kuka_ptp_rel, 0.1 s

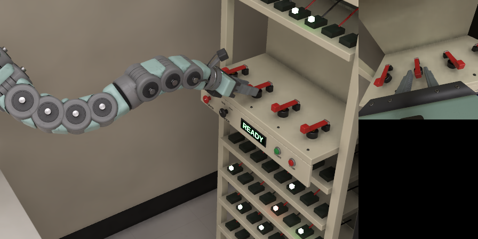R joints -8 9 25 20 47 -17 -1, 852 -151 1041, 87 0 -50, 0 -100 0, 36. Torso joints 383. Camera -86 -1307 1966, 42 70 -57, 85 -53 -2

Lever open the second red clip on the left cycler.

PTP_REL {A1 -0.05, A2 0.04, A3 -0.06, A4 -0.07, A5 -0.03, A6 0.03, A7 -0.17}
